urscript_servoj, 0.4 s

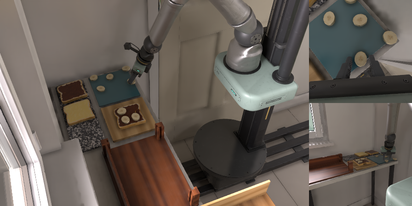R joints 0 34 -18 127 -3 -5 25, 503 -159 39, 36 -25 -90, -57 -82 0, 40. Torso joints 476. Base. Camera 840 1005 1118, -25 -65 -72, -93 36 -1
servoj([-0.0023, 0.5954, -0.3057, 2.2229, -0.0462, -0.0814, 0.4414])
rq_move(163)
set_torso([0.476])
set_base([0.000, 0.000, 0.0000])

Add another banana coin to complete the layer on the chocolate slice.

servoj([0.0076, 0.6431, -0.3001, 2.1971, -0.0348, -0.1016, 0.4513])
